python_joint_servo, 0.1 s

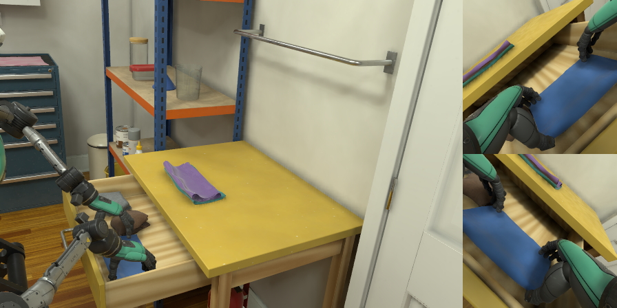R joints 11 46 -46 123 8 -61 50, 387 -114 767, 2 5 -100, 98 21 3, 79, tips 15 -1 124, 21 94 125, 4 94 125, -13 94 122, -28 95 107. L joints 49 53 -88 121 9 -57 80, 390 85 767, 2 -11 -99, -98 20 -4, 79, tips 15 1 124, 21 -94 126, 4 -94 125, -13 -95 122, -28 -95 107. Torso joints 278. Base. Camera 140 -1018 1515, 47 80 -38, 87 -48 7
right.servo_j([0.191, 0.804, -0.806, 2.144, 0.137, -1.061, 0.874])
right.gripper.move(0.079)
right.move_thumb(0.015, -0.001, 0.124)
right.move_index(0.021, 0.094, 0.125)
right.move_middle(0.004, 0.094, 0.125)
right.move_ring(-0.013, 0.094, 0.122)
right.move_little(-0.028, 0.095, 0.107)
left.servo_j([0.859, 0.918, -1.536, 2.112, 0.155, -0.991, 1.393])
left.gripper.move(0.079)
left.move_thumb(0.015, 0.001, 0.124)
left.move_index(0.021, -0.094, 0.126)
left.move_middle(0.004, -0.094, 0.125)
left.move_ring(-0.013, -0.095, 0.122)
left.move_little(-0.028, -0.095, 0.107)
torso.move(0.278)
base.move(0.000, 0.000, 0.000)

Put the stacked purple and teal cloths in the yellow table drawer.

right.servo_j([0.208, 0.822, -0.783, 2.189, 0.188, -1.095, 0.865])
right.gripper.move(0.080)
right.move_ring(-0.013, 0.095, 0.122)
right.move_little(-0.028, 0.096, 0.107)
left.servo_j([0.905, 0.932, -1.540, 2.156, 0.201, -1.031, 1.378])
left.gripper.move(0.080)
left.move_index(0.021, -0.095, 0.126)
left.move_middle(0.004, -0.095, 0.125)
